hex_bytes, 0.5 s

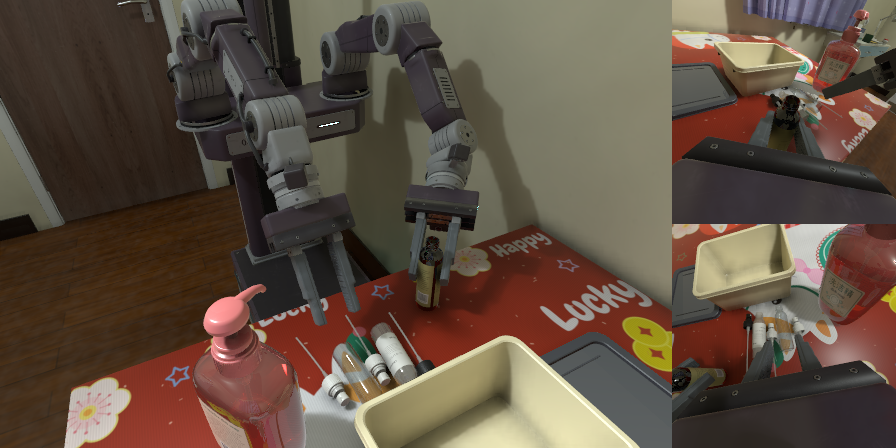R -23 390 384, 26 80 -54, -90 0 -44, 37. L 116 403 463, -30 42 -86, -95 0 33, 34. Camera 1147, -3 55 83, 100 6 0

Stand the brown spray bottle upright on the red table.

800800800800800800A8C80080080080080080075B
